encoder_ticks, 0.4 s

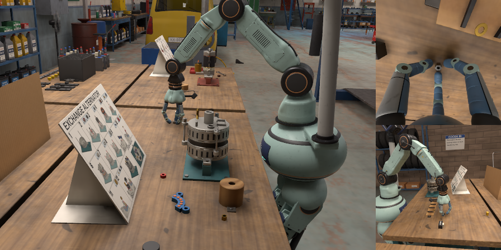R joints 18 36 101 3 38 -93, 480 -155 15, 1 0 -100, 28 96 0, 26, tips 0 -21 147, 18 10 147, -19 10 147. Torso joints 309. Base. Camera 358 1418 536, 4 -95 -32, -100 -5 3
2248,2453,3202,2081,2475,986,26,0,-21,147,18,10,147,-19,10,147,309,0,0,2048

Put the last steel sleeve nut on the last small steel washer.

2248,2453,3203,2081,2475,985,16,0,-16,147,14,8,147,-13,7,147,309,0,0,2048
